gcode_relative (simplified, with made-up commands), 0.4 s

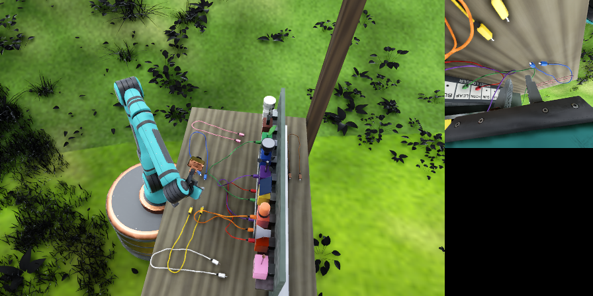R 386 -172 934, 21 62 -75, -95 32 0, 28. Base. Camera 662 -924 2198, -14 62 -77, 97 23 2

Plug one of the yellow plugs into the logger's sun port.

G91 G1 X18.4 Y-53.3 Z-34.3 A10.5 B-3.1 C9.2 S27.9
